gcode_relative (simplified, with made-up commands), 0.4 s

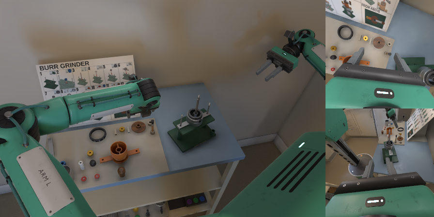R 665 -346 304, -31 82 -47, 93 36 1, 36. L 661 150 176, 45 8 -89, 19 -98 1, 91. Base. Camera 26 197 841, 69 -15 -71, -18 -98 3

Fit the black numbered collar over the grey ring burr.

T1 G91 G1 X-0.1 Y0.3 Z0.1
T2 G91 G1 X20.3 Y91.9 Z-54.6 A0.0 B0.1 C-0.6 S91.1
